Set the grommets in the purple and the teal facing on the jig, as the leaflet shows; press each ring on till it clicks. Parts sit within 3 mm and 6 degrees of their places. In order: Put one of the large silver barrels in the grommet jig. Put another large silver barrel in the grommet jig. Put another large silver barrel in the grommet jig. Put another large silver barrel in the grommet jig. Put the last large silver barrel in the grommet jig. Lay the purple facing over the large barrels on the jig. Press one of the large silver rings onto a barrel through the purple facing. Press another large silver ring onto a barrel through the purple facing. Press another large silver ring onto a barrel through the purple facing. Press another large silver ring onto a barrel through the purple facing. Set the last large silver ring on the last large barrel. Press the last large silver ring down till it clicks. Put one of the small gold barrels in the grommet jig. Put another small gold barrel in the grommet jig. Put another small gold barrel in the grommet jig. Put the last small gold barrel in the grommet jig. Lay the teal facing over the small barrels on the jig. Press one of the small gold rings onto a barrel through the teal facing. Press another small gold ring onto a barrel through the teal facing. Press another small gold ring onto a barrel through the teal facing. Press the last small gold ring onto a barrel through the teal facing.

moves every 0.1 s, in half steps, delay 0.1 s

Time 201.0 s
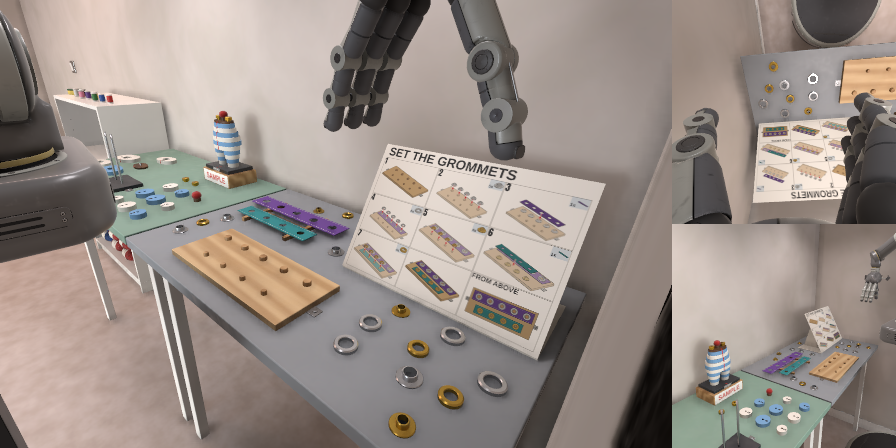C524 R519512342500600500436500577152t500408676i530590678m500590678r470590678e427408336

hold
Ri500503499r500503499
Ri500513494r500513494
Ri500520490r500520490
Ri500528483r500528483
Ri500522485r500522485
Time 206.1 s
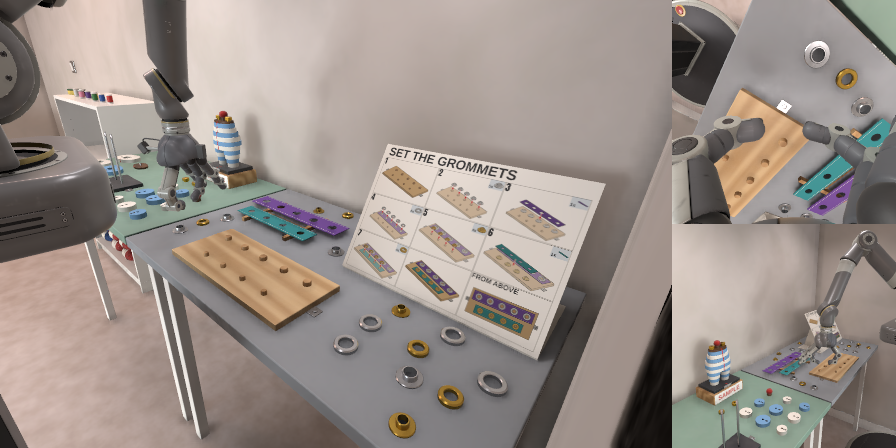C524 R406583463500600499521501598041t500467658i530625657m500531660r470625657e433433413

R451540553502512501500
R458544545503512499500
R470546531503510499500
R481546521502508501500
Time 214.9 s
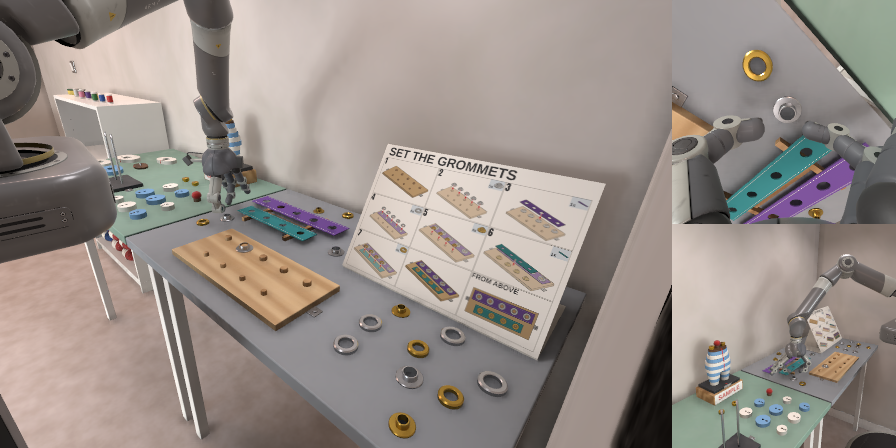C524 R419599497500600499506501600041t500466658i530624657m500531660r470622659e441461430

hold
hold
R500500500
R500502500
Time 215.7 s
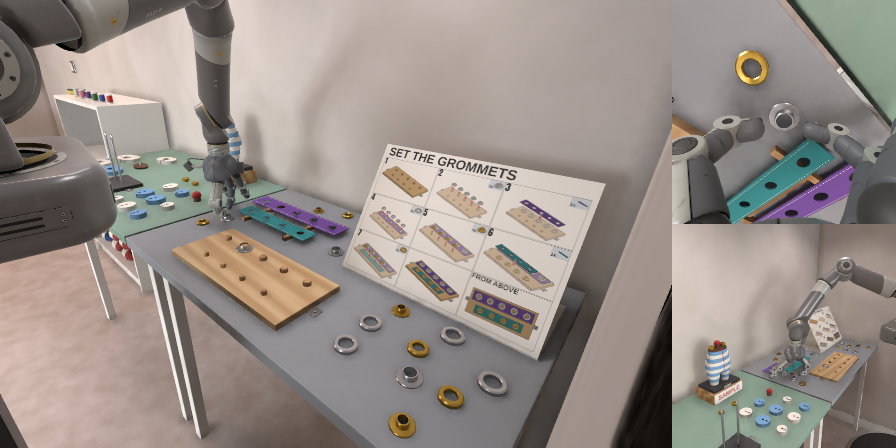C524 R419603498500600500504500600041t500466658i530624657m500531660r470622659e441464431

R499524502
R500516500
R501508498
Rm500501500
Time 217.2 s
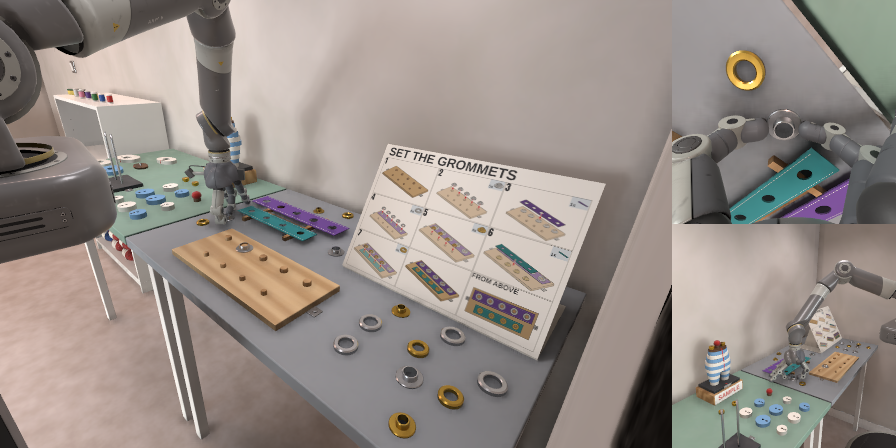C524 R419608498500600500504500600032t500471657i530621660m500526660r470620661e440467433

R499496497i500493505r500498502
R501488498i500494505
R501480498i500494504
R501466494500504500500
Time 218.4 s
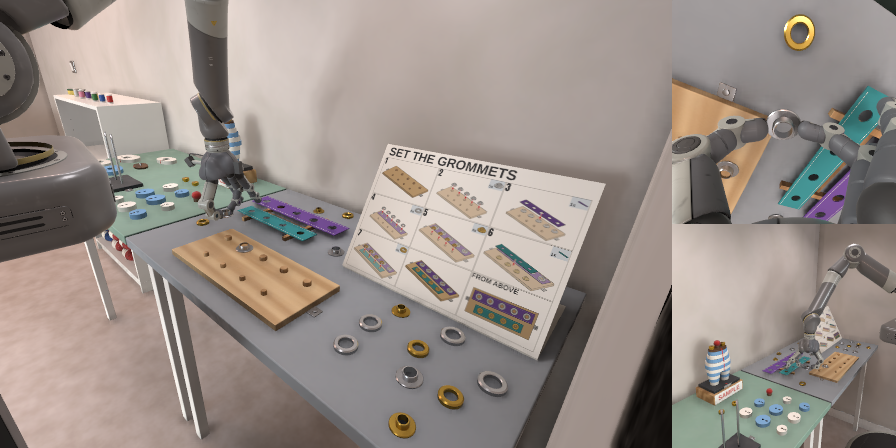C524 R426595475500600501539499592032t500471658i530610667m500526660r470617664e443446419

R523508425497530501500
R517514443499524502500e504488486
R510514467500514500500e505500496
R506512482498508499500e501504503
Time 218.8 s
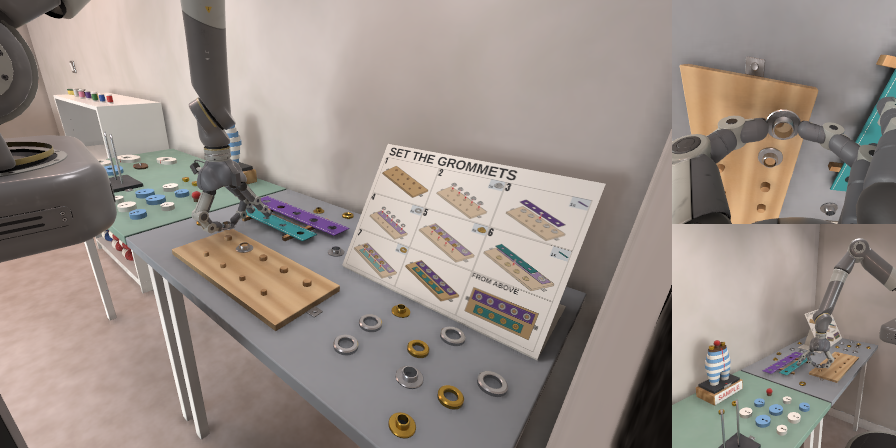C524 R431597459500600501559500581032t500471658i530610667m500526660r470617664e442440414

hold
R500502500
hold
R500500500
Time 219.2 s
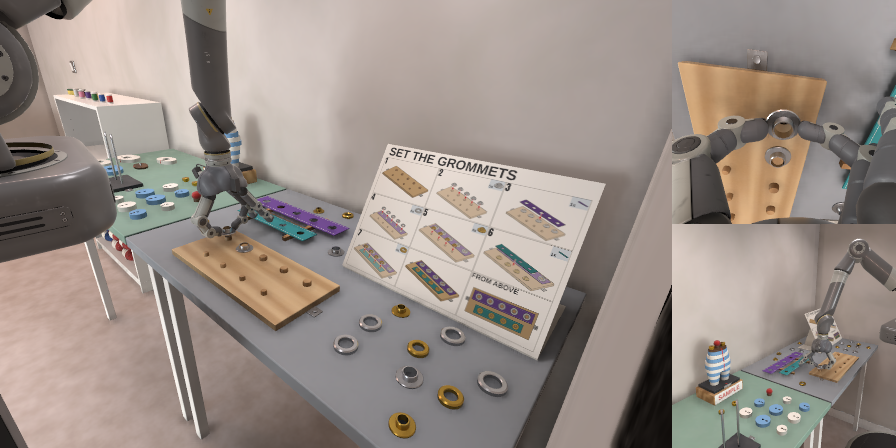C524 R432598457500600500562500579032t500471658i530610667m500526660r470617664e443441414

R500504500
R499510502i500501500
R501516503i500502499
R502518501
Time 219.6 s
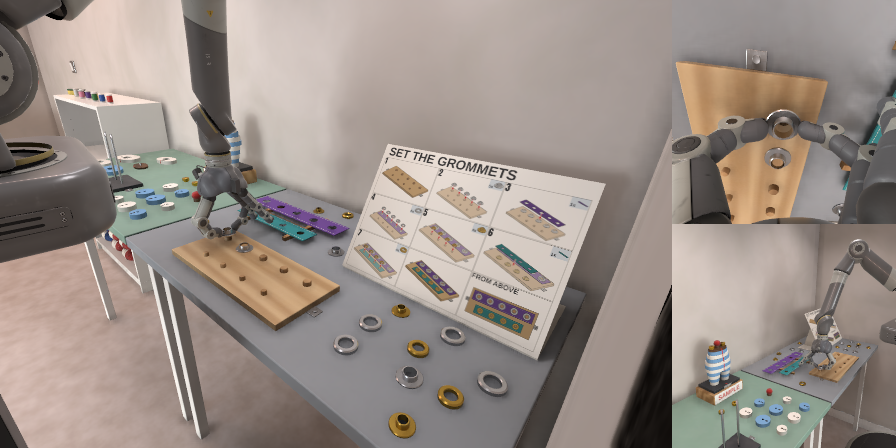C524 R432600457500600500562500579032t500471658i530612667m500526660r470617664e443442416

R500516500t500501500i500502499r500502498
R498512499i500502499
R500508500
Ri500501499
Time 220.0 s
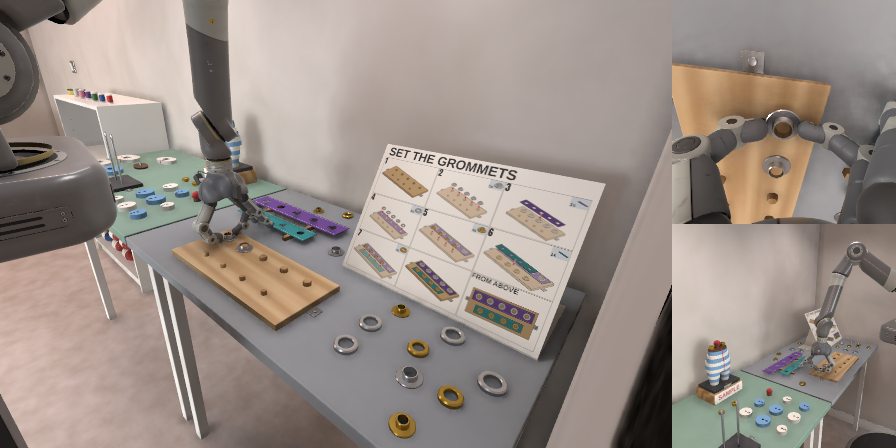C524 R432603457500600500562500579032t500470658i530614666m500525660r470615665e442444418

Ri500502498
Ri500501499r500505496
hold
Rt500501500m500499500r500502498
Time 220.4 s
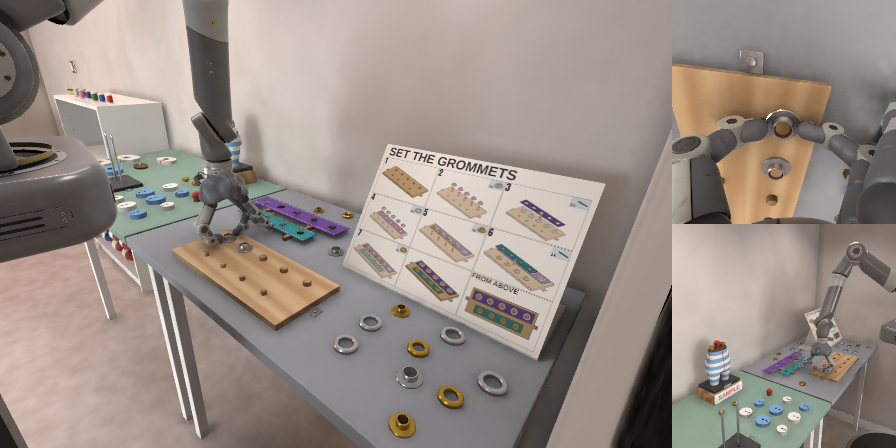C524 R432604457500600500562500579032t500470658i530615665m500525660r470615665e442444418

Rt500500501i500499501m500499500r500499501
R500498500t500498500m500502500
Rt500497500m500503500
R500492500t500496500i500502498m500506500r500504497
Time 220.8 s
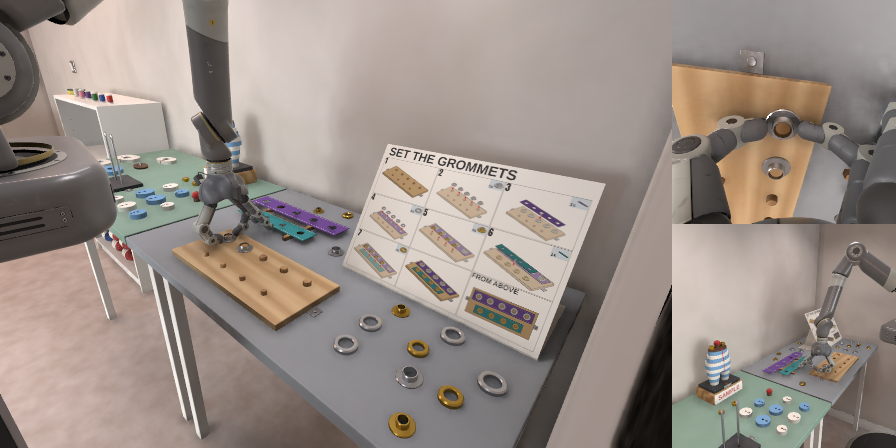C524 R432603457500600500562500579032t500470659i530615665m500525660r470613667e442444418

R500482500i500506495r500507494
R512472500t500499499i500508494
R530464501499502497500i500507494r500505495
R557468505496502495500i500505496r500509493
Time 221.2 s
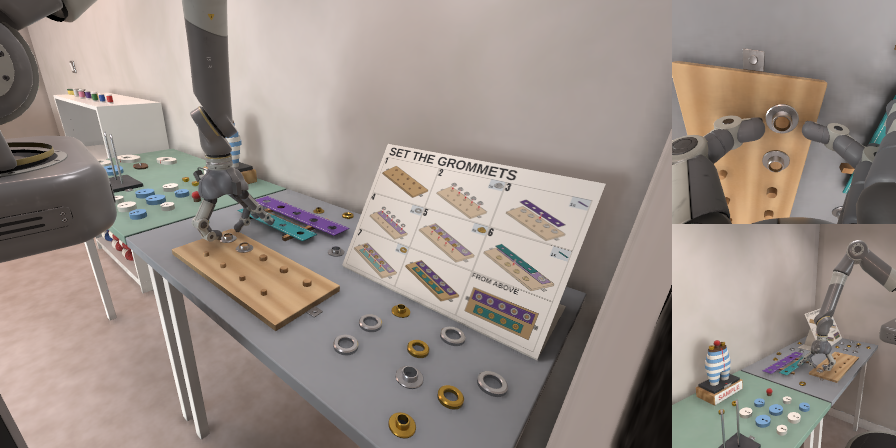C524 R434599457501600500562500579041t500467658i530621660m500531661r470616664e443440414

R586482508494502494500r500509492
R602496508494504494500
R606500508494504494500
R605500510495504493500
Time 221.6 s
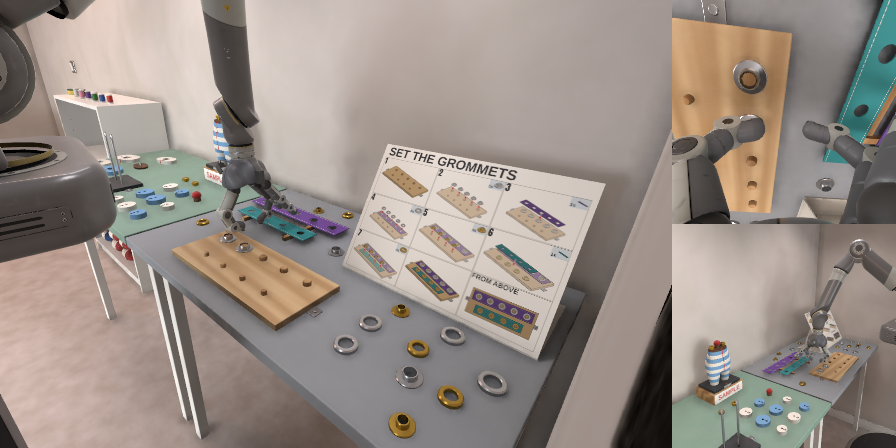C524 R450595459504600497564500577041t500467658i530625657m500531661r470621660e449441410

R605500510495504493500e535524492
R604500507493504492500e534526494
R607500507493504492500
R606500508495504493500
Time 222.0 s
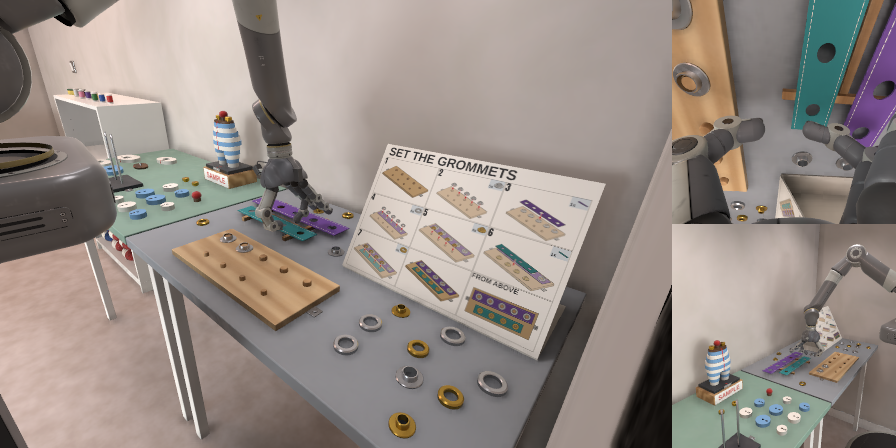C524 R476595461510599491566500575041t500467658i530625657m500531661r470621660e459448408

R605500510496502491500
R605500510494502490500
R605500510493504492500
R599504509495504493500
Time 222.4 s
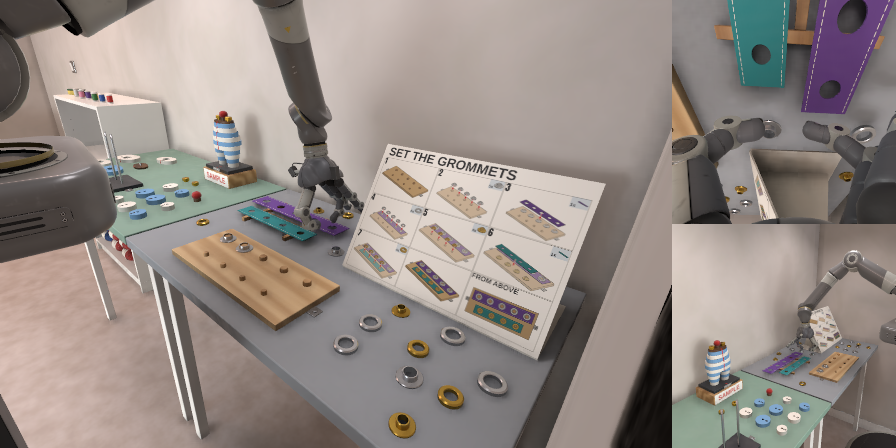C524 R497595462514598487568500574041t500467658i530625657m500531661r470621660e464454409

R587508506497502494500
R562512504497502494500
R536516502
R517514503
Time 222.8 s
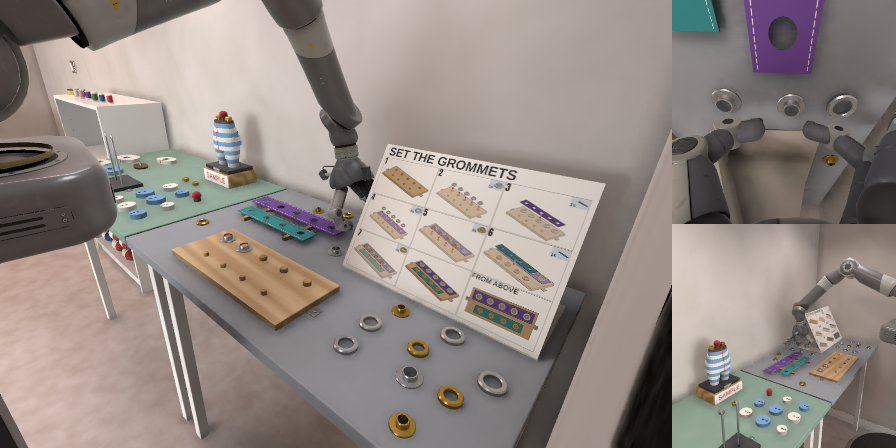C524 R516597464517597483570500572041t500467658i530625657m500531661r470621660e468464411

R506506501499500497500
R500500500
hold
hold
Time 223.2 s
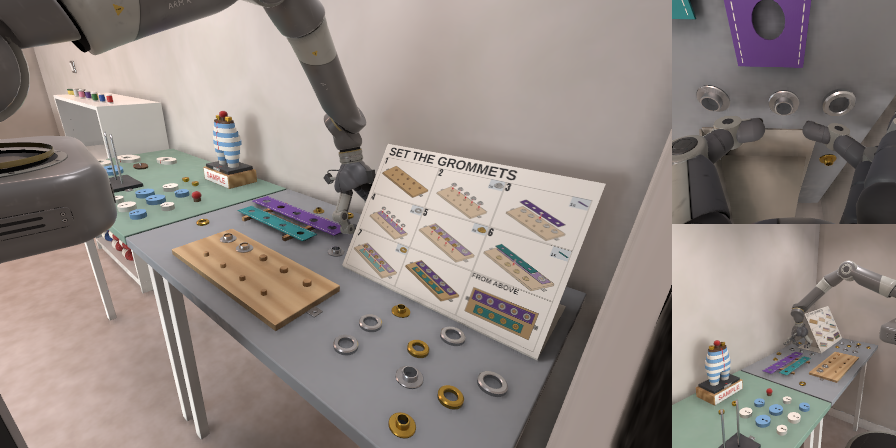C524 R518599464519597482570500572041t500467658i530625657m500531661r470621660e468466412

R497508501t500501500m500498499r500503497
R497518501t500505499i500498501m500491497r500501499
R497528501t500504501i500500499m500496500r500503497
R499530502t500505499i500499500m500493498r500503497
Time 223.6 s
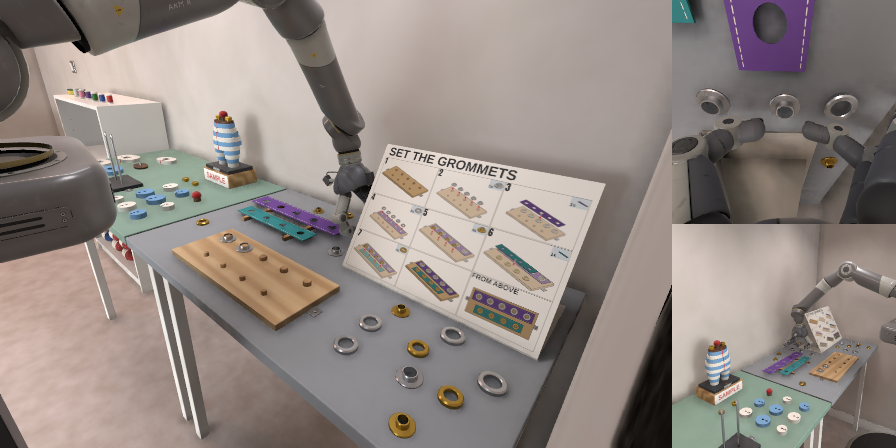C524 R518601464519597482570499572038t500468657i530624658m500529660r470621660e468467413

R500524500t500511496i500495504m500485494r500500499
R501514498t500500499i500501499m500498500r500504496
R501506498t500505498i500498502m500492497r500502498
Rt500496502i500501500m500509504r500509492
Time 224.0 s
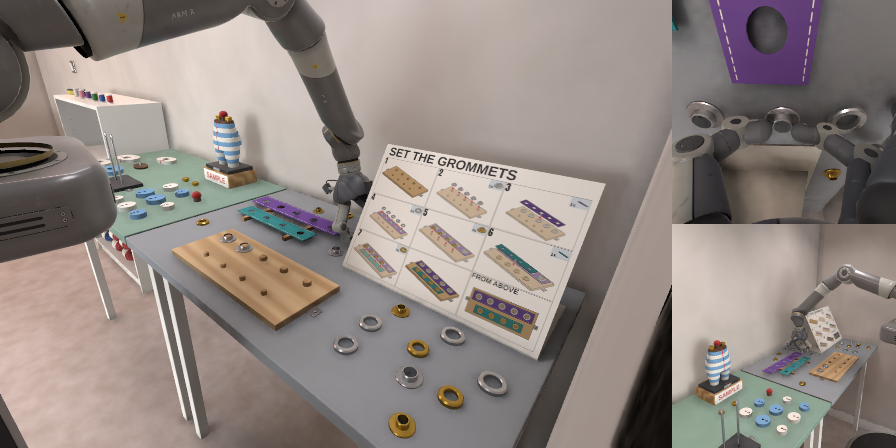C524 R518606464519597482570500572018t500475656i530621660m500517656r470618663e469471414

Rt500498502i500503498m500507503
R500500500i500502498
Rt500505501i500501498m500497501r500503497
Rt500507500
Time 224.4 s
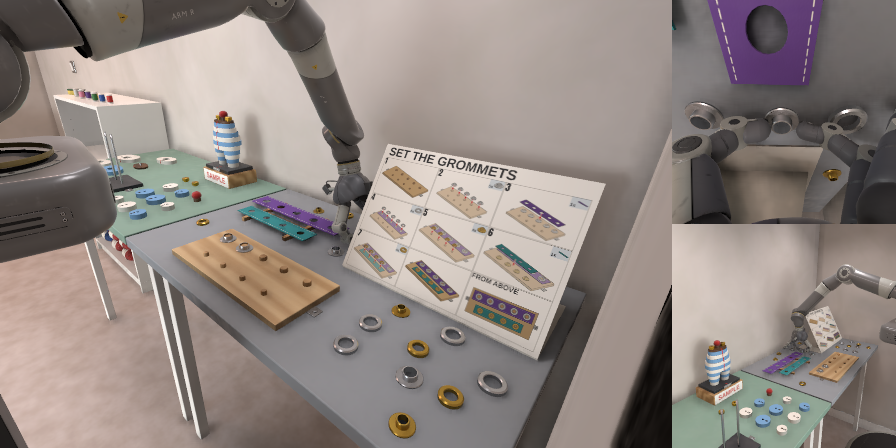C524 R518606464519597482570499572028t500473658i530623658m500525660r470624658e469471414

hold
Rt500504500m500495500
Rt500498500m500500501
Rt500499499i500502498m500497498r500502498
Rt500500499i500499501m500497498r500498501
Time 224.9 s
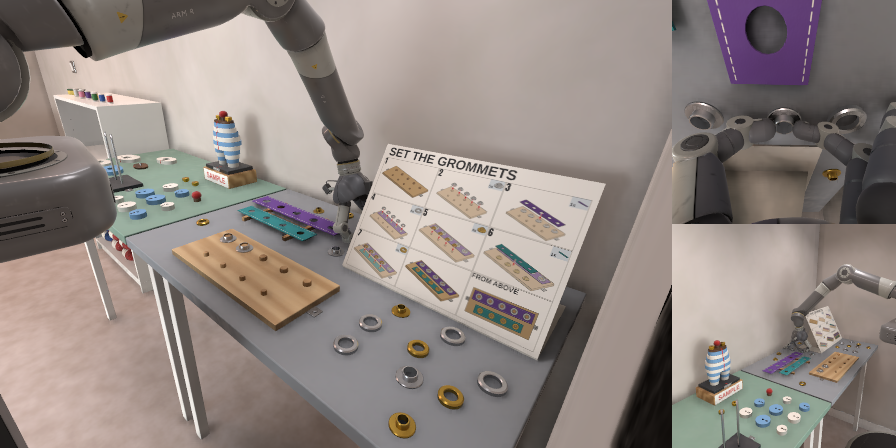C524 R518606464519597483570499572019t500478658i530621660m500520660r470621660e469471414

R500498500t500502499i500497503m500496498r500496503e505502496
R500492500i500495504r500496503
R501484498r500499501
R498476499i500496503r500501499
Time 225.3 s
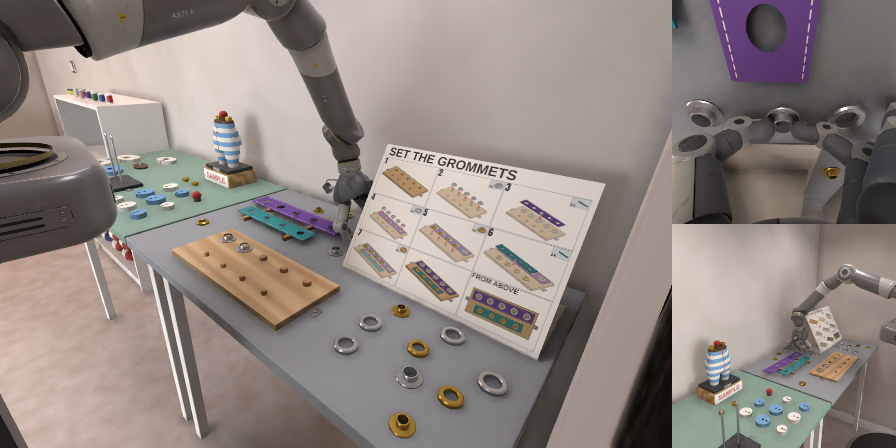C524 R518604464519597483570499572017t500478658i530616664m500518659r470612667e469470413

R487462495i500497502m500498500r500503498
R473454487
R451464474r500501499
R428482461i500498501r500501499
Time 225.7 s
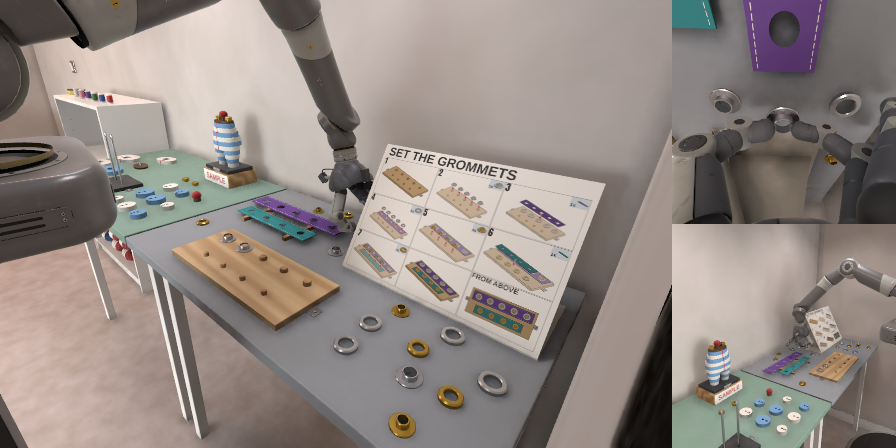C524 R514597462519597483570499572017t500478658i530613666m500518660r470615665e467463411

R418494455
R414498453t500502499i500498501r500499501e474452489
R415500451
R415500451
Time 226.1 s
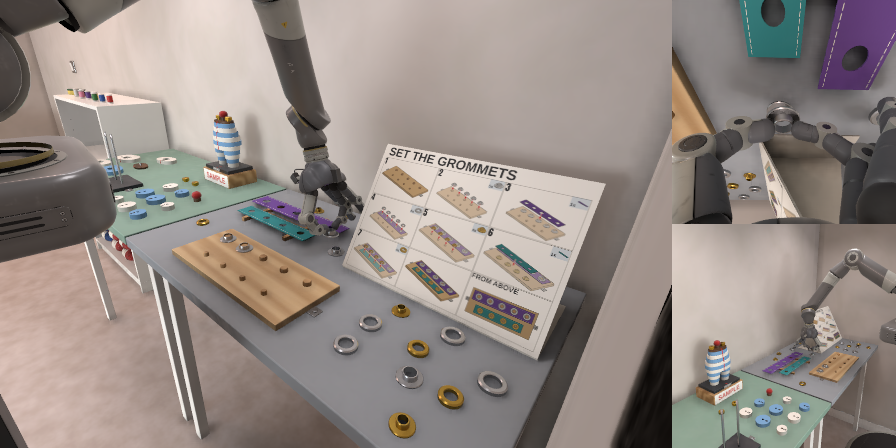C524 R495595452520597483570499572017t500478658i530611668m500518660r470615665e461451409

R412500452r500501499
R412500452
R414500453
R418502455
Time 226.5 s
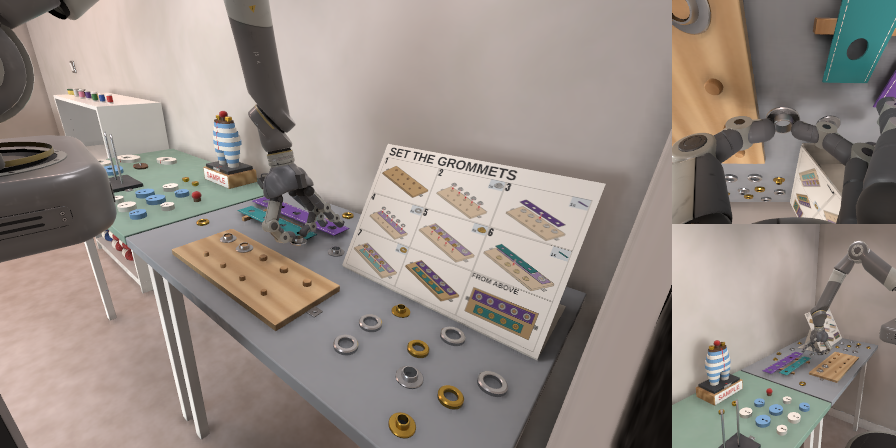C524 R474595440520597483570499572017t500478657i530610668m500518660r470613667e449440409

R426504460
R438504467e475488504
R458508476
R477508487
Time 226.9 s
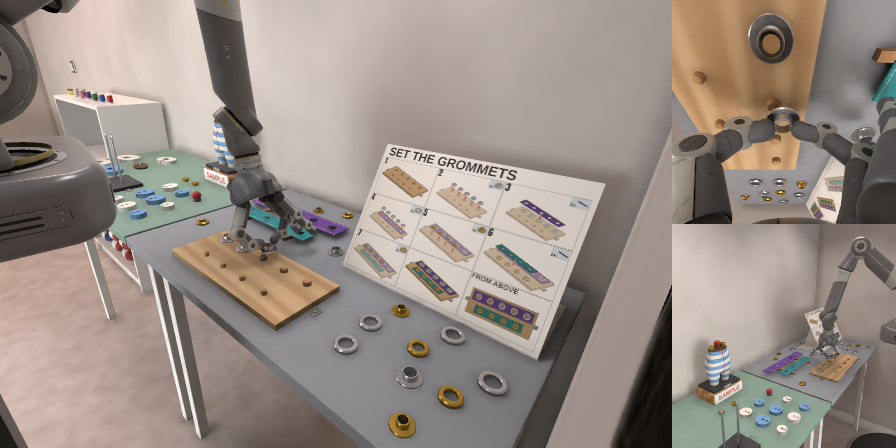C524 R461596433520597483570499572017t500478657i530610668m500518660r470612667e443437410

R491506495
hold
hold
hold
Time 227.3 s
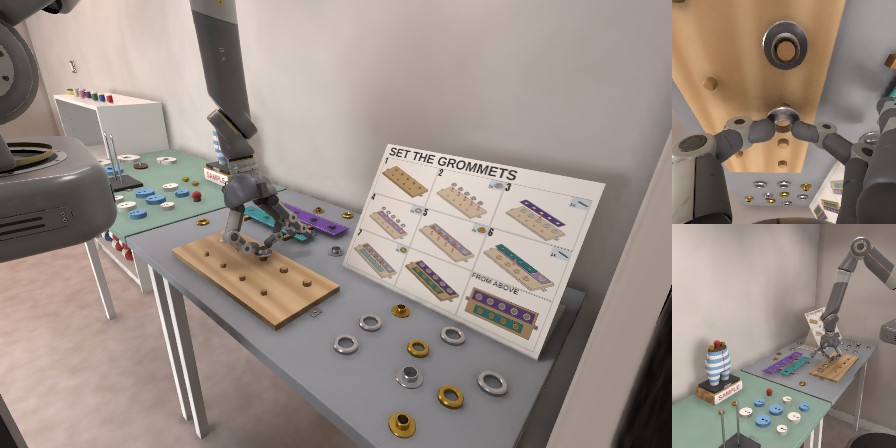C524 R459597432519597482570499572017t500478657i530610668m500518660r470612667e442437411

R499506502
R498512503
R499516502
R500516500r500504496
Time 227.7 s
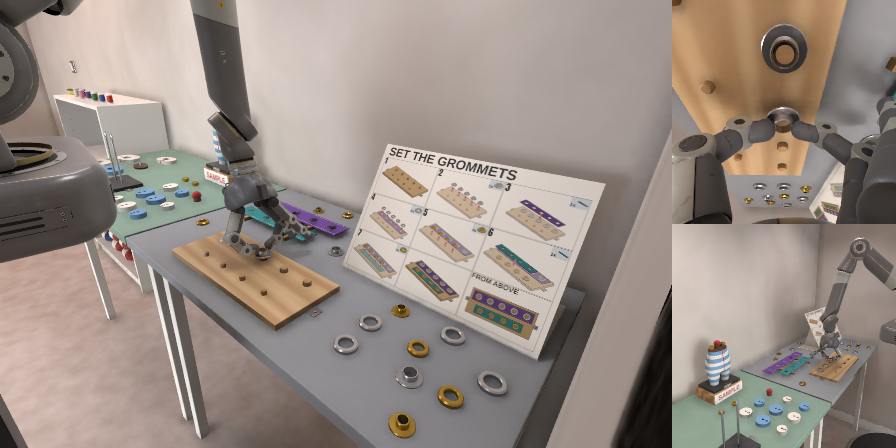C524 R459599432519597482570499572017t500478657i530610668m500518660r470612667e442438412

R500514500i500501499r500505496
R500510500i500502499
Rr500506495
Ri500502499
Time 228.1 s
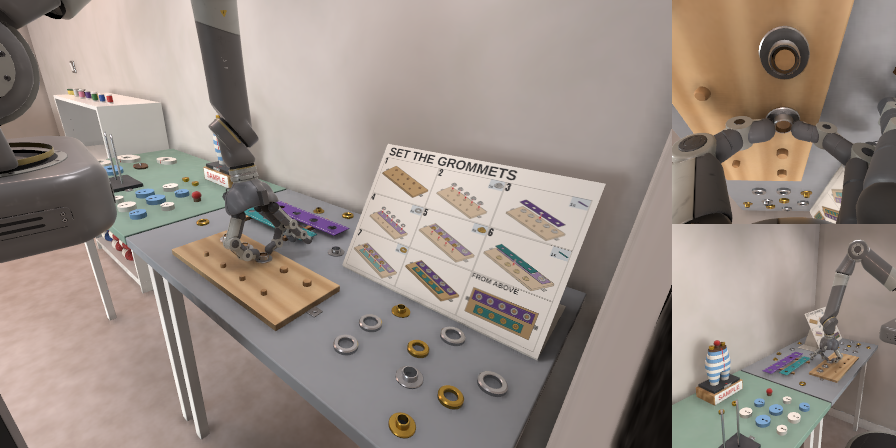C524 R459602432519597482570499572017t500478657i530613667m500518660r470613666e442441415

R500500500t500501500i500501499r500505496
Ri500502499
Ri500501499m500499500r500504497
Rr500501500
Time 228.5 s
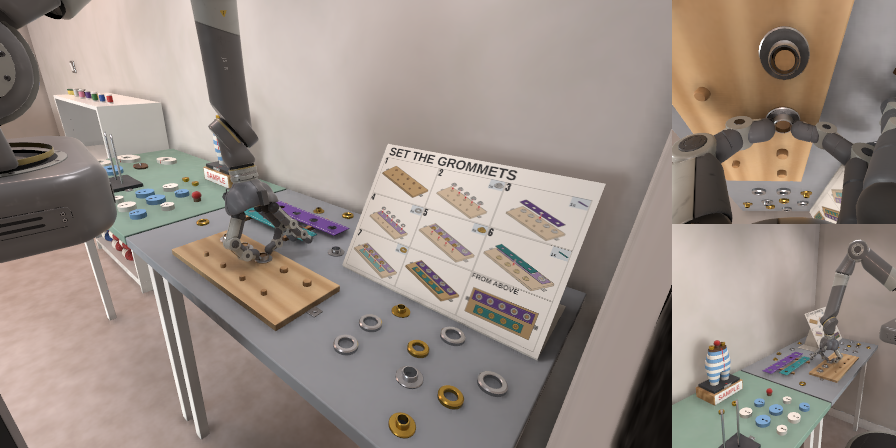C524 R459602432519597482570499572017t500478658i530615665m500518660r470615665e442441415

R500498500t500499500i500498501m500501500r500499501
Rt500498500m500503500
R500496500t500496500m500504500r500498502
R500490500t500489500i500505497m500511500r500504497
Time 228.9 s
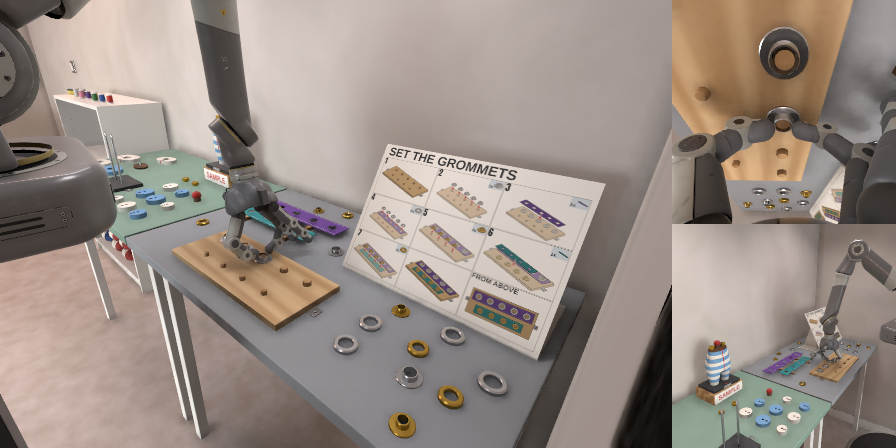C524 R459601432519597482570499572019t500477658i530613666m500520660r470614666e442440414

R504482500i500508494m500511500r500507494
R519474507502498504500i500508493r500509492
R540472514506496506500i500505495r500505496
R568482523508496509500i500503497r500505496
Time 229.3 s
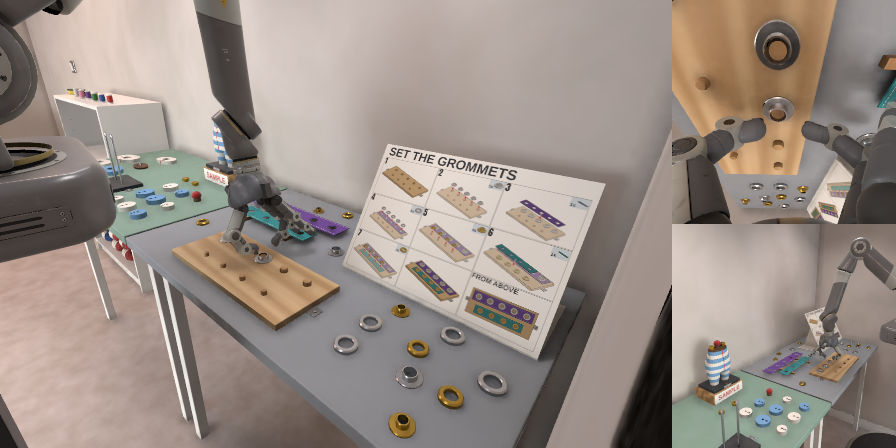C524 R462597433518597484569499573039t500468658i530618663m500530660r470618663e444438411

R584492530509494512500i500507494r500505496
R593498531509494512500i500507494r500505495
R593500531512496511500
R590502532512496511500r500503497
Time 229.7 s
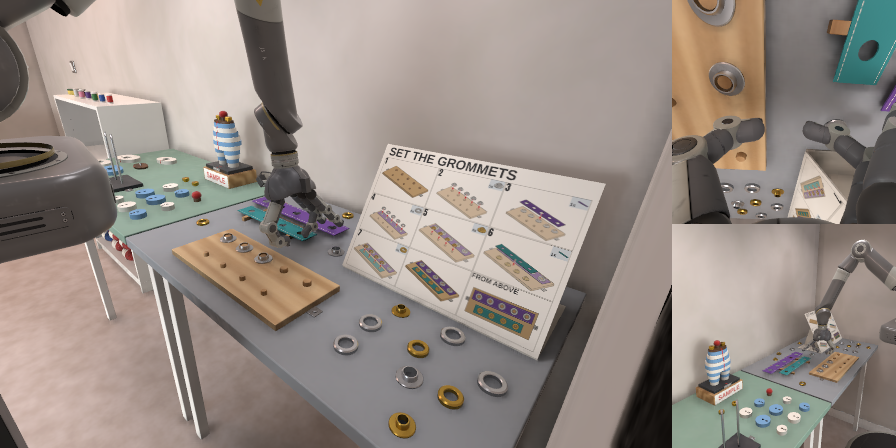C524 R483595441509599492565500576041t500466658i530623659m500531660r470621660e462441398

R589504531510494510500i500502498r500505496e574544453
R576510528508494509500
R560518521508496509500i500502498r500504496
R536522514506498506500r500501499
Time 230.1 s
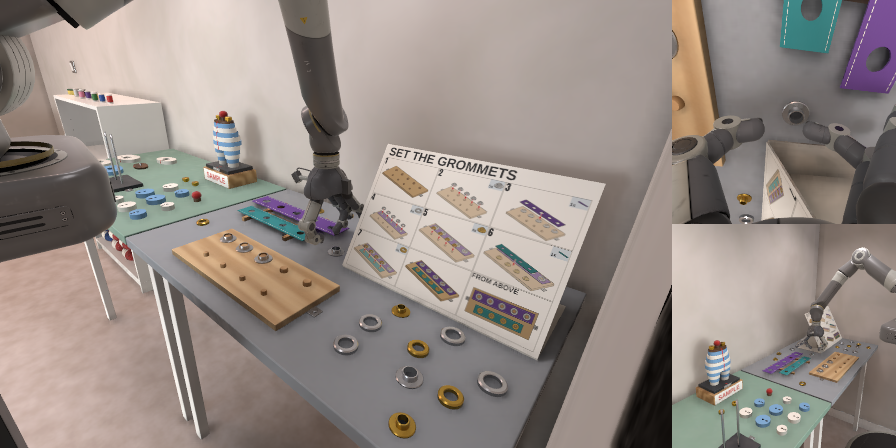C524 R498597447502600498562501578041t500466658i530623659m500531660r470624657e473449391

R518518506503498502500
R503510502
hold
hold
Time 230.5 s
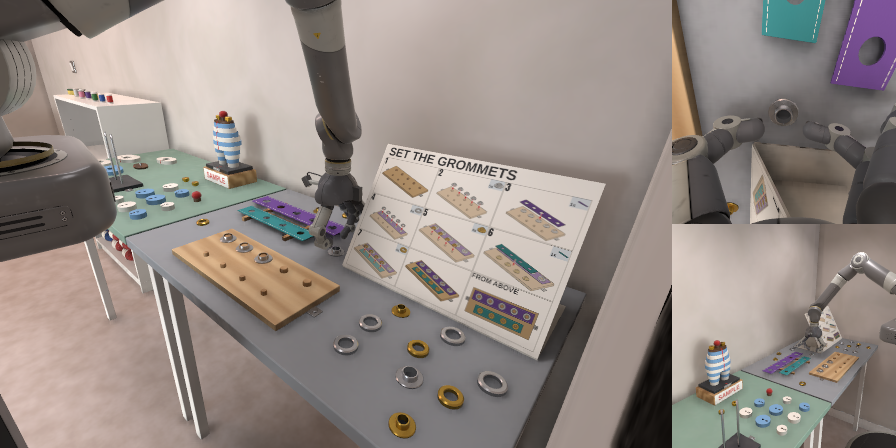C524 R501600448500600500561500579041t500466658i530622659m500531660r470625657e478455389

hold
R500510500
R498520499
R498528499
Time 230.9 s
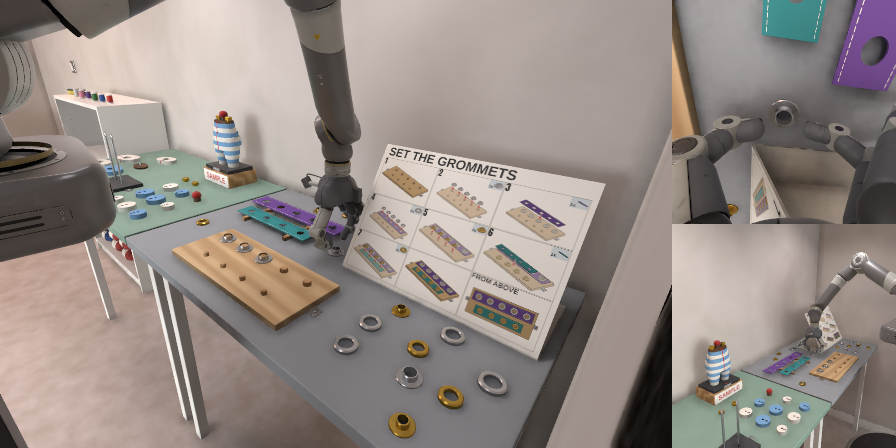C524 R501602448500600500562500579041t500466658i530622659m500531660r470625657e478456390

R500530500
R500524500
R500516500
hold
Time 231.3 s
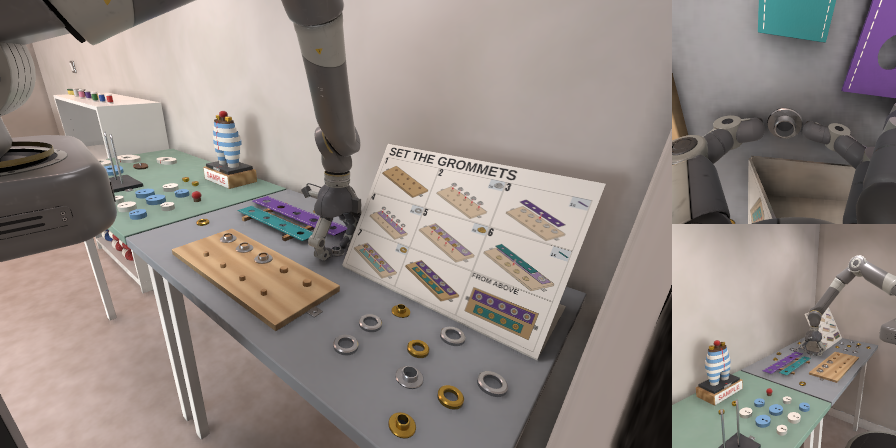C524 R501607448500600500562500579041t500466658i530622659m500531660r470625657e479459392

hold
Rt500505500i500502498m500496500
Rt500506500
Rm500496500
R500502500m500496500
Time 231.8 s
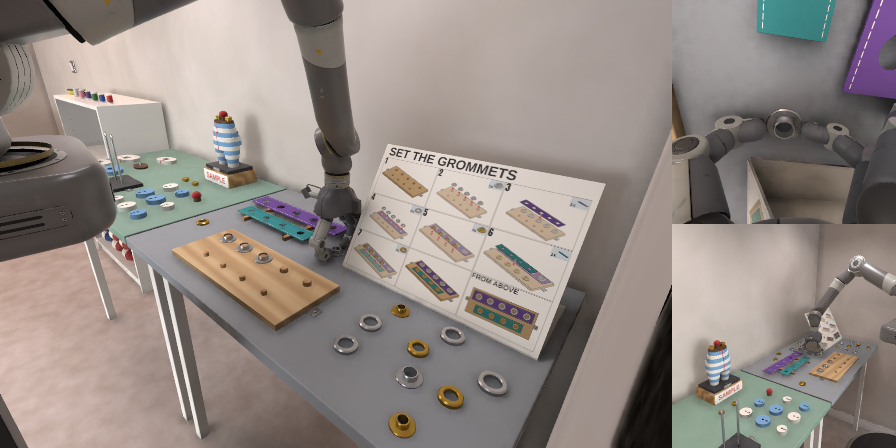C524 R501608448500600500562500579036t500469658i530622659m500528660r470625657e479460392

Rt500499500m500499500
Rt500500499i500500499m500497499r500496503
Ri500498501r500494505
R500498500i500497502r500493506
R498494499t500501500i500498502r500492506
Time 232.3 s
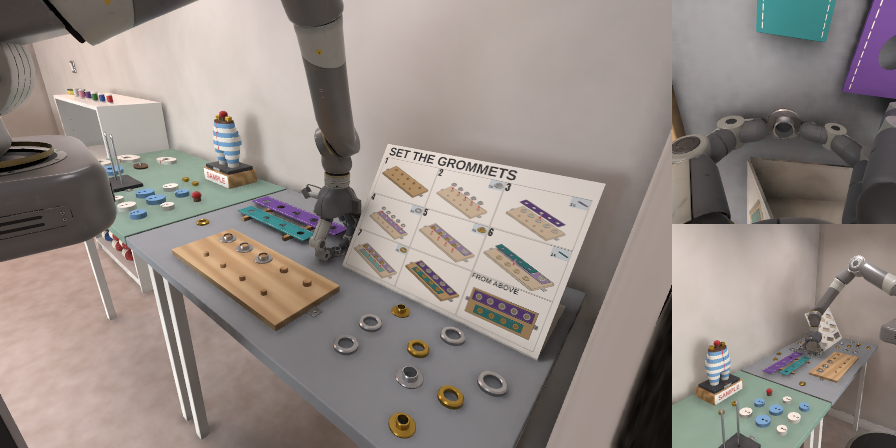C524 R501608448500600500562500579034t500470657i530620661m500527659r470621660e479460392

R499486497t500502500r500493505
R499478497i500501499r500495504
R497462498m500497500r500496503
R489450491
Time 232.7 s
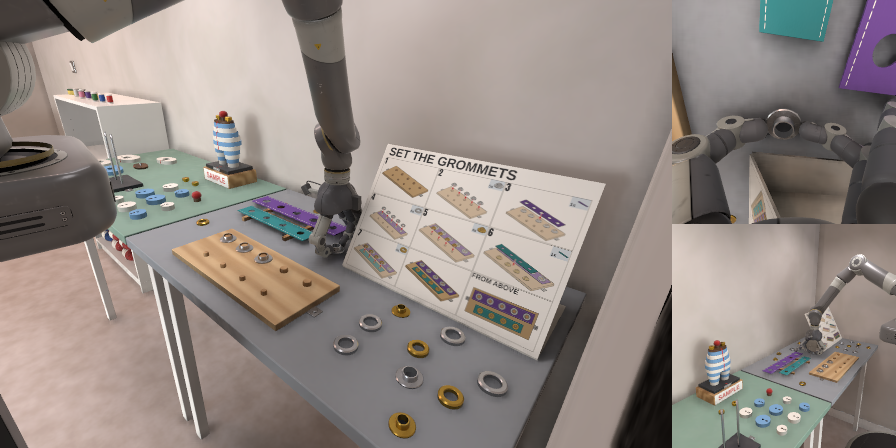C524 R501605448500600500562500579034t500470658i530617664m500527659r470614666e479457391

R470456471i500498502r500498501
R449472448i500496503e480450470
R439486437
R434496434t500502499i500499500m500496498
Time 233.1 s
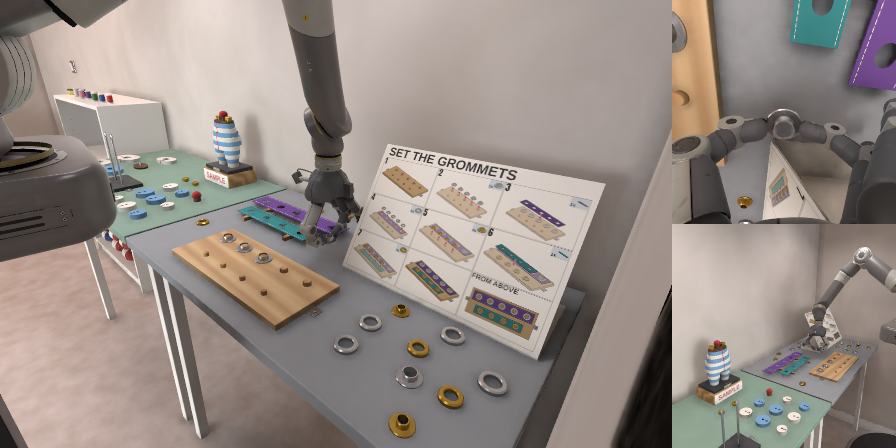C524 R495596441501600500562500579034t500470658i530615665m500527660r470611668e474447386

R432502433i500499500
R434502434i500499501
R441506443i500497502
R454510452
